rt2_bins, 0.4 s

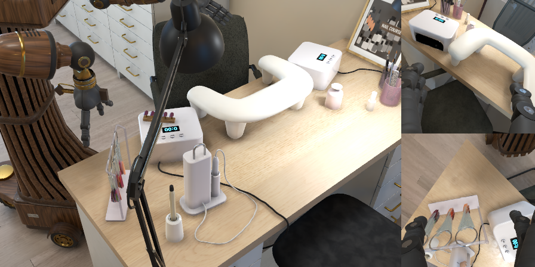R 357 -425 221, 0 0 -100, 0 100 0, 126, tips 0 -75 145, 23 101 130, 0 73 147, -23 101 130. L 668 251 240, 77 -34 -54, -26 -94 23, 126, tips 0 76 145, 23 -74 147, 0 -74 147, -23 -74 147. Camera 794 -1388 1041, -10 76 -64, 99 12 0

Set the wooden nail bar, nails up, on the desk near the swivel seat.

0 131 153 122 127 119 123 61 128 138 128 128 128 128 128 116 128 128 128 128 128 123 128 128 128 128 0 128 128 128 128 128 128 128 128 128 128 128 128
